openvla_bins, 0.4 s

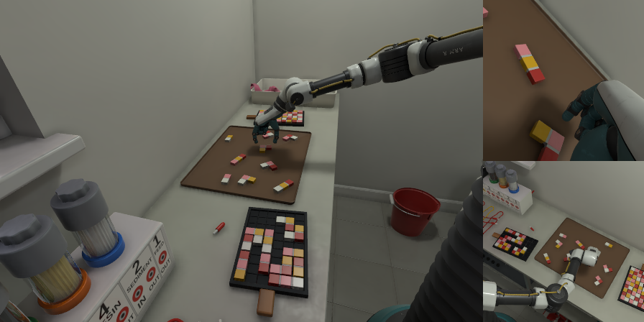R 95 -82 1012, 6 84 54, -99 0 12, 38, tips 15 10 124, 14 83 126, 7 44 74, -10 40 66, -22 39 59. Base. Camera 526, -7 -84 -53

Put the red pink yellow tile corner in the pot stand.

129 126 132 128 129 129 102 128 128 128 128 128 128 128 128 128 128 128 128 128 128 128 128 128 128
